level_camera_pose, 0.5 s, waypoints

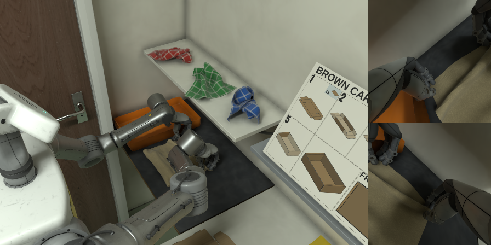R 82 1091 1039, -3 100 -1, 74 3 67, 12, tips 16 36 134, 25 65 136, 6 62 135, -11 58 132. L -16 1091 1217, -3 100 -2, -90 -4 -44, 7, tips 16 -38 134, 25 -61 136, 7 -61 136, -11 -64 131. Base. Camera 1108, 0 64 77, 100 1 0
R520773510497600499574503567012t500500500i500500500m500500500r500500500 L496773554497600498410496456007t500500500i500500500m500500500r500500500 B500500500

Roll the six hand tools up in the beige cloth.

R519773508499600500574501567000t502508500i500488500m500489500r500494499 L494773554498600499410498456000t502490500i500506499m500511500r500510500
